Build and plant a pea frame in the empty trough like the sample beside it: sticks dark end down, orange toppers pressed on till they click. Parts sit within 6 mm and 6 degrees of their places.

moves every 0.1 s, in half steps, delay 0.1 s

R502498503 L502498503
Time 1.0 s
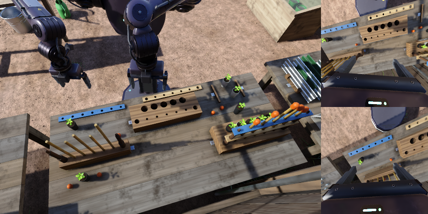C562 R407673370500600500600500495110e363583428 L491648352500600500600500494110e544569407

R501498502
R496496501
R488494501498498501500
R480490500496498501500
R472488499494496502500e495492516
R464486500494496502500e497486522
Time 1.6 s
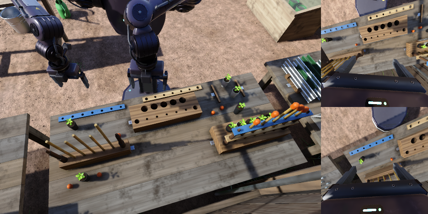C562 R403672370500600498600500496110e362583431 L491648352500600500600500494110e544569407

R457482500494494502500e495488526
R452480500494494502500e491492530
R446480502491492502500e487492535
R442480504491490502500e486494541
R441480508491490502500e486498544
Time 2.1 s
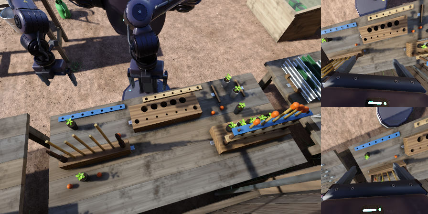C562 R389667369499600492600502503110e358581442 L491648352500600500600500494110e544569407

R442482510490490500500e484500548 L502500503
R444484513489488499500e484504551
R447486516489486499500e484510551
R451490518489484499500e482516549
R457496516489480496500e483520546
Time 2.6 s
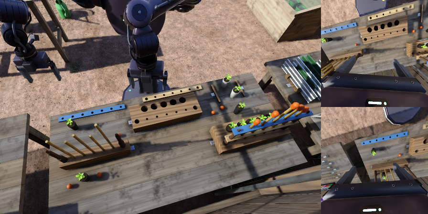C562 R373663372502598482599501514110e352584458 L491648352500600500600500494110e544569407

R464502515489478496500e483526543
R471506515486478495500e483532543
R483510513486476495500
R493514511486472495500
R502518506484470495500e486546524
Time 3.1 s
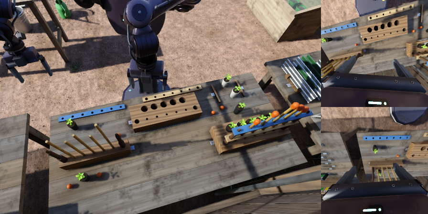C562 R365665375512595471593499536110e347593470 L491648352500600500600500494110e544569407

R512520499484468495500e483552518
R520520497484468495500e486550511
R528518494482466496500e488550504
R534516489482464499500e488550497
R540514487482466499500e490548490
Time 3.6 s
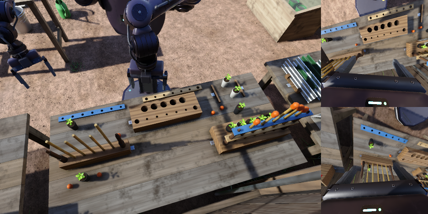C562 R369671373528589463577503564110e344606474 L491648352500600500600500494110e544569407

R546512484482466499500e492544486
R548510483483466501500e491542482
R546508484483466501500e494538476
R546504484483468501500e494530479
R545502486484472502500e496524478
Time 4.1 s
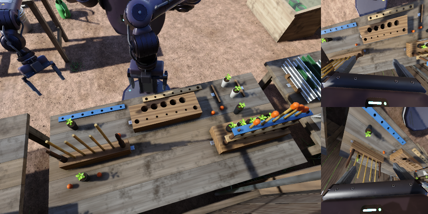C562 R381674368541582460552515584110e342616471 L491648352500600500600500494110e544570407

R541500488485474504500e496522475
R537498489485476504500e497520477
R533498490488478504500
R529498492490482503500
R524498494491486502500
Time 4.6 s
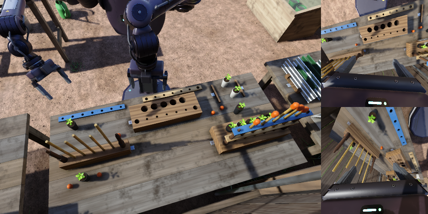C562 R391674364548578460531528591110e341620466 L491648352500600500600500494110e544570407

R519498498494490502500
R513496500497494502500
R508496501498496501500
R504498502
hold
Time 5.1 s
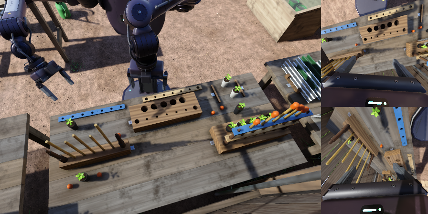C562 R394674363550577460523532592110e341621464 L491648352500600500600500494110e544570407

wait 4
R504496505
hold
hold
R504498502
hold
B500500502
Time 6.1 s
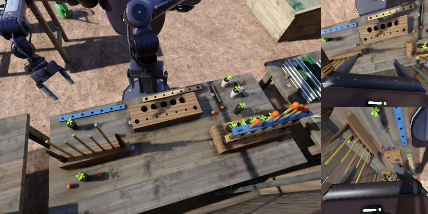C562 R395674364550577460523532592110e341621464 L491648352500600500600500494110e544570407

B497502512
R502498503 B494505529
B490508546
R509494505498500501500 B488510557
B487511563
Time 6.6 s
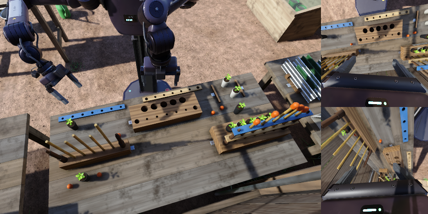C562 R413674358555577467512532594110e348621452 L510648359500600500600500507110e557570420

B487510562
B488509556
B490507545
B494505529
B497502512
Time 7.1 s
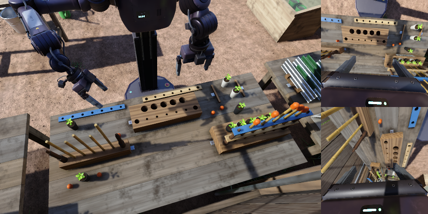C562 R442674355560577477493533594110e360621434 L537648375500600500597500526110e571570442

hold
hold
hold
hold
hold
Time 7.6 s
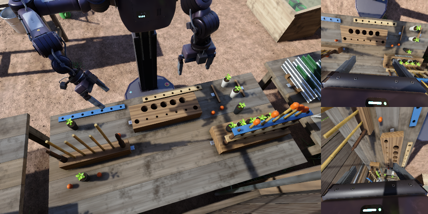C562 R442674355560577478493532594110e360621434 L537648374500600500596500526110e571570443

hold
hold
hold
hold
R505508496500490510460 L514508512500512500460
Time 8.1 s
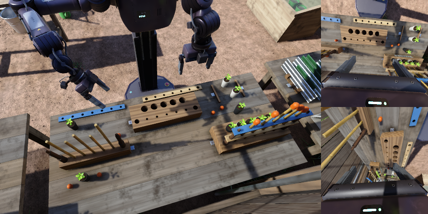C562 R442674355560577478493533594110e360621434 L537648375500600500596500526110e571570443

R509520488500478523460 L532518521503526500460
R512528480499464534460 L550530529506544501460
R513534477495454542500e563530393 L561538533506560501460
R511532479490452546460e561498409 L561538536507566499460
R507526479486454544460e553466428 L557532537509566498473
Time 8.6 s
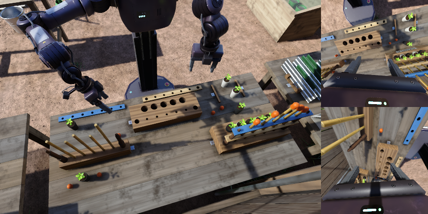C562 R445682349538592491452527583079e372628411 L550656382501600505598500482064e578570448

R502524480480454543460e547456440 L554530537508568497500
R503522478476452541473e546458452 L553530535506570498500e515504509
R508524474472450539500e541460461 L553532532506570495500e518510507
R509524470468450537500e534462471 L553532530505570494500e518510507
R508524468465452533500e521478484 L552532528505572494500e522512508
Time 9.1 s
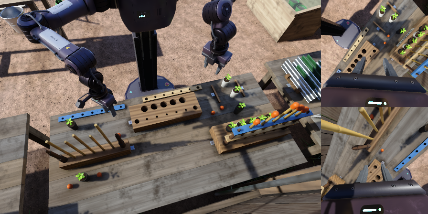C562 R446689341507597479412516545037e383616400 L564665390510599508566500425052e583571453

R511522469461452528500e508498494 L552530528505572494500e527516512
R511522469459450522500e495512504 L549530528502570493500e532520515
R513522467456450519500e481524515 L548528526501570492500e536522523
R515524463454450513500 L549528528501572492500e539528528
R517526464455452507500 L550530525501572492500e544532534
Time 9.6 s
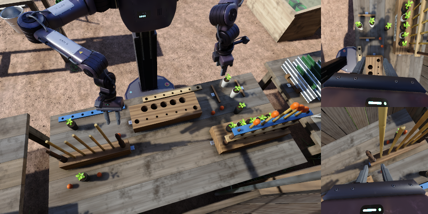C562 R450696331507583444400504495037e380620403 L578674397520598501503500400052e593577460

R514520469464464503500 L550530525498570491500e550540542
R507512479476476501500 L550530525497570492500e559556553
R504504489486486498500 L550532525497572492500e563576565
L552534525497572492500e560596575
L554534527495572494500e554610595
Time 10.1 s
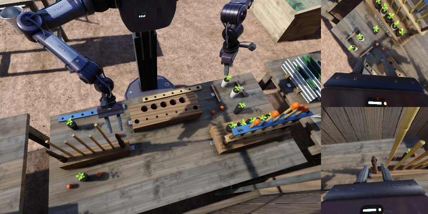C562 R452699326519570431404500474037e375623408 L592683403521596484440500420052e609595478

L555536528494572495500e538622607
R500500503 L555538531494568495500e518620605
L553536532494562495500
L542528525495546496500
L528518516496530498500e492532539
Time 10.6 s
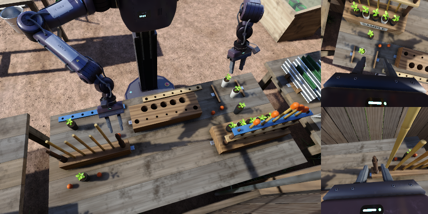C562 R452699326519570431403500474037e375623408 L606693411511594468406499467052e613624505

L512508509499516498500e497508515
L501502504e502496503
hold
hold
hold
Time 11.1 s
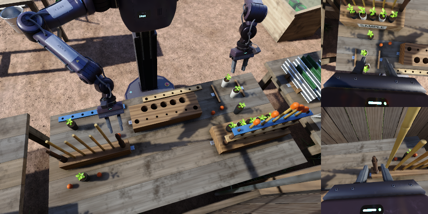C562 R452700326519570431403500474037e375623408 L608694412509594467404500474052e612625508

hold
R498498501
R496498501 L497498502
hold
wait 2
R501512489
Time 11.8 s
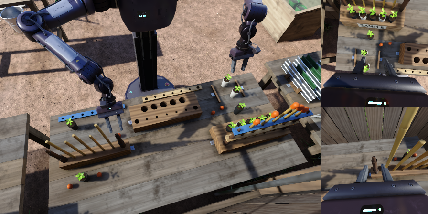C562 R452699326519570431403500474037e375623408 L608694412509594467404500474052e612625508

R503528475
R506538465 L498498501
R508540461
R508534468
R506524478
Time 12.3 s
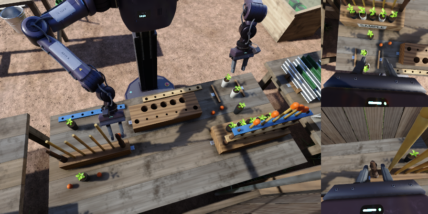C562 R454708317519570431403500474037e381626402 L608694412509594467404500474052e612625508

R500510490
hold
hold
R500498503500500500463
hold
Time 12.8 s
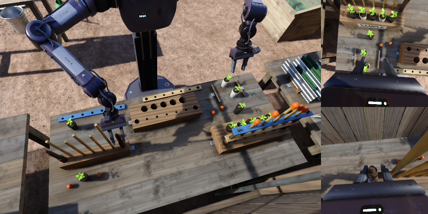C562 R454711315519570431403500474037e383627401 L608694412509594467404500474052e612625508

hold
R498500501
hold
hold
hold
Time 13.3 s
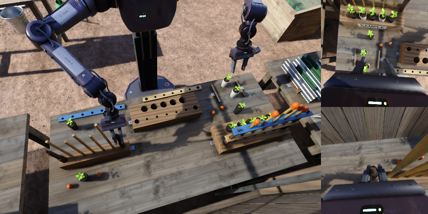C562 R454711315519570431403500474018e383627401 L608694412509594467404500474052e612625508

hold
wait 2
R498478501
R498454501
R500428503
R501412504
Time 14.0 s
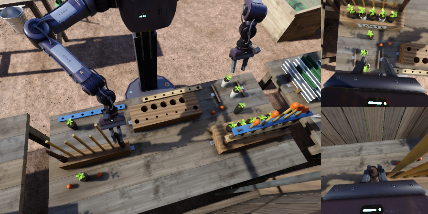C562 R454702315519570431403500474018e381625402 L608694412509594467404500474052e612625508

R513418510500498500500
R532436521e509476488
R568458538500494500500e527478476
R593478554500490500500
R606488562500488500500
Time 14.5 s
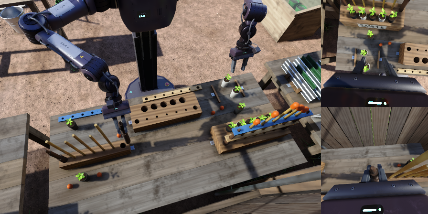C562 R468687323522570432405500469018e384619399 L608694412509594467404500474052e612625508

R607494563500488500500
R607494563500488500500
R606496565500486500500e574496458
R605498563500486500500e581496460
R606498565500484500500e584500465
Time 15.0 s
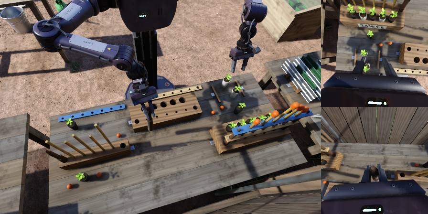C562 R498686340530570436409499458018e403618388 L608694412509594467404500474052e612625508

R606500565500484500500e589502471
R605500563499486498500e593504476
R606500565499486498500
R606500565500486500500
R605500563500486500500
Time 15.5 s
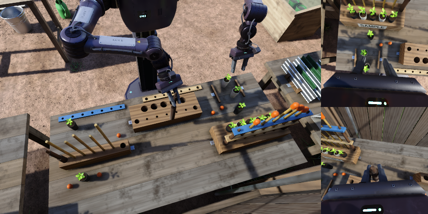C562 R528686358538570440416499445018e429620383 L608694412509594467404500474052e612625508

R605502563502486499500
R603506564502488499500
R598508561499490498500
R579514550499490498500
R557518537e558508519
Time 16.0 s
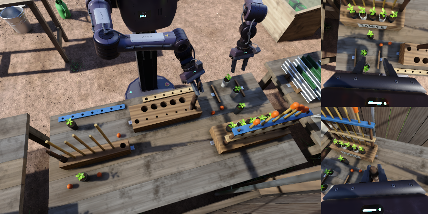C562 R556689374545570445423500437018e455624386 L608694412509594467404500474052e612625508

R528518519500496500500
R506516508
R497510502
hold
hold
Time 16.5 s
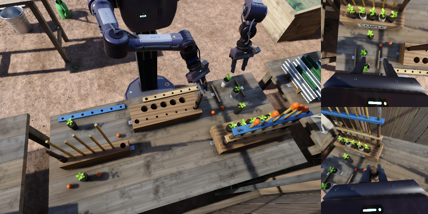C562 R560693376546570446424500435018e459625388 L608694412509594467404500474052e612625508

hold
R497512502
R494528502
R496542501
R497550500
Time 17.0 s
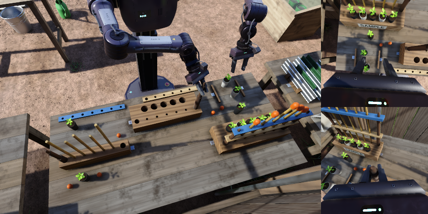C562 R560699377546570446424500435018e459627388 L608694412509594467404500474052e612625508

R496546501
R497534502
R497518502
hold
R497500502502500499500
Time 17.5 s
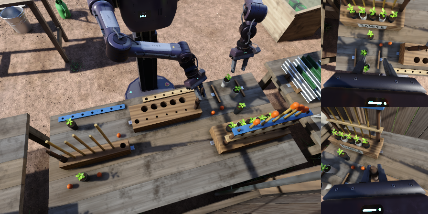C562 R560707376546570445424500435018e459630389 L608694412509594467404500474052e612625508

hold
hold
R498500501500500500516
hold
R497500502
hold
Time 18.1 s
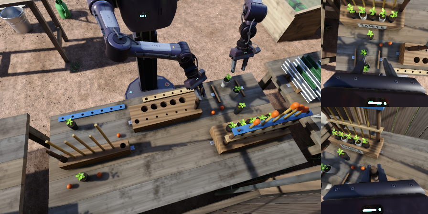C562 R560707376546570446424500435018e459630389 L608694412509594467404500474052e612625508

hold
hold
hold
hold
hold
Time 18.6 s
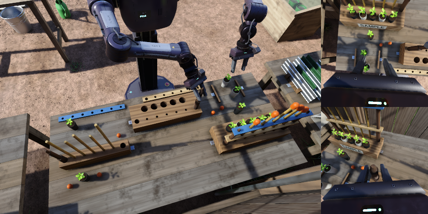C562 R559707376546570446424500435034e459630389 L608694412509594467404500474052e612625508

hold
hold
hold
hold
hold
R489484511
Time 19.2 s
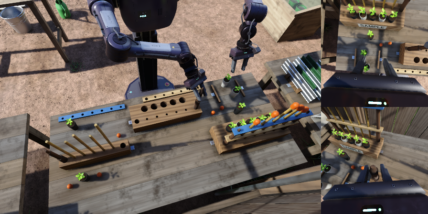C562 R559707376546570446424500435034e459630389 L608694412509594467404500474052e612625508

R478470524
R465458530
R449454529500502500504
R422466510500504500500
R396480487500506500500
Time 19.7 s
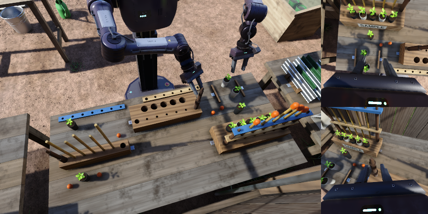C562 R550698383546570446423500436034e450628385 L608694412509594467404500474052e612625508

R383490470501506502500e400480482
R381494461501508502500e394478491
R384496456500508500500e385480498
R386498454500508500500e379484510
R388498453500508500500e378482519
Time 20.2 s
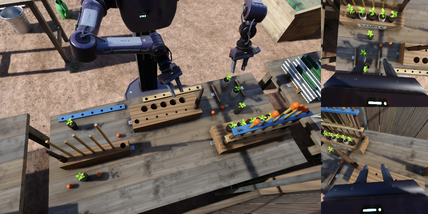C562 R519696372542570443419500441038e419623384 L608694412509594467404500474052e612625508

R388498453500508500500e379484533
R386496452500508500500e380488548
R386498452500508500500e386492556
R388498450500510500500e397498563
R388498450500510500500e406500568
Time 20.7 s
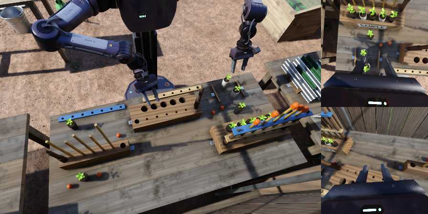C562 R489696358537571440415500448038e387620397 L608694412509594467404500474052e612626508

R386500452498510501500e417504572
R386500452498510501500e429508575
R386500452500510500500e440506572
R386500452500508500500e451506571
R386500452500508500500e461506563
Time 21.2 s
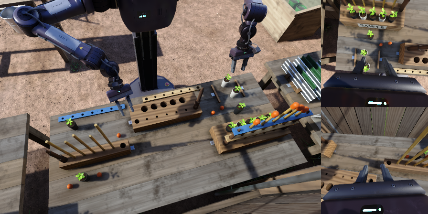C562 R458696344531571437410500456038e367621418 L608694412509594467404500474052e612625508

R388500453500510500500
R388500453499510498500
R388502453500510500500
R388500453500510500500
R390500453500508500500
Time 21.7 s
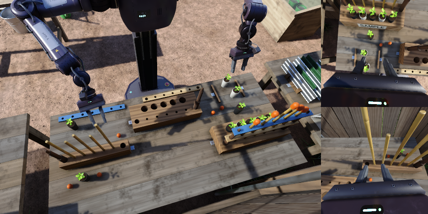C562 R427696330526571434407500464038e361623431 L608694412509594467404500474052e612625508

R389500452498508501500
R388502450498508501500
R389504452500508500500
R394504451500508500500
R403504454500506500500
